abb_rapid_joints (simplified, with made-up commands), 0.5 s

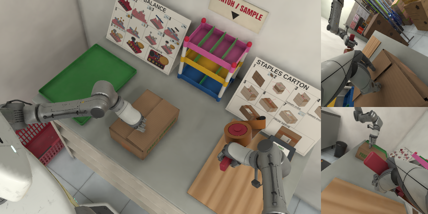R joints 48 55 -59 76 122 -63 -77, 612 -282 971, -9 17 -98, 4 99 17, 0, tips 23 65 114, 22 42 78, 6 37 75, -10 34 74. L joints 12 29 -36 116 46 -63 -46, 515 86 942, 32 -7 -95, -4 100 -8, 25, tips 14 -23 133, 16 -81 135, 7 -47 78, -11 -44 70. Torso joints 927. Base. Camera 123 -284 2024, 42 28 -86, 64 -76 6
T_ROB_R: MoveAbsJ [47.7,54.8,-58.7,75.6,121.7,-62.8,-76.7], v10, fine, tool0;
T_ROB_R: g_MoveTo 0.0;
T_ROB_R: Set_thumb [22.9,65.5,113.9];
T_ROB_R: Set_index [21.6,41.6,77.9];
T_ROB_R: Set_middle [5.8,36.6,75.5];
T_ROB_R: Set_ring [-10.1,33.9,73.7];
T_ROB_L: MoveAbsJ [12.2,28.9,-36.3,116.3,46.1,-62.6,-46.3], v10, fine, tool0;
T_ROB_L: g_MoveTo 24.8;
T_ROB_L: Set_thumb [14.1,-23.3,133.5];
T_ROB_L: Set_index [16.2,-81.3,135.4];
T_ROB_L: Set_middle [7.0,-47.4,78.5];
T_ROB_L: Set_ring [-10.8,-43.9,70.4];
Set_torso [926.8];
Set_base [0.0,0.0,0.0];

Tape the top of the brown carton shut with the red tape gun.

T_ROB_R: MoveAbsJ [50.4,54.4,-57.1,83.7,128.9,-43.9,-50.7], v300, fine, tool0;
T_ROB_R: Set_thumb [27.9,84.6,97.1];
T_ROB_R: Set_index [23.1,47.1,58.4];
T_ROB_R: Set_middle [7.4,46.8,63.8];
T_ROB_R: Set_ring [-9.3,45.0,52.7];
T_ROB_L: MoveAbsJ [12.1,29.0,-36.4,115.6,46.3,-62.3,-46.8], v10, fine, tool0;
T_ROB_L: g_MoveTo 29.3;
T_ROB_L: Set_thumb [13.3,-19.2,134.1];
T_ROB_L: Set_index [16.5,-82.5,135.3];
T_ROB_L: Set_middle [7.0,-47.4,78.6];
T_ROB_L: Set_ring [-10.8,-43.9,70.5];
